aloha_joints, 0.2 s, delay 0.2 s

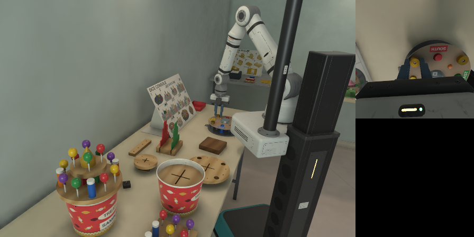R joints -20 39 126 -1 15 56, 448 140 67, -1 -1 -100, -58 -81 1, 23. Torso joints 541. Base. Camera -899 778 642, 89 -25 -39, -25 -97 4
[-0.348, 0.681, 2.198, -0.009, 0.270, 0.979, 0.21, 0.541, 0.000, 0.000, 0.000]

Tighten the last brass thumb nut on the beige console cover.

[-0.351, 0.680, 2.195, -0.011, 0.277, 1.681, 0.00, 0.541, 0.000, 0.000, 0.000]
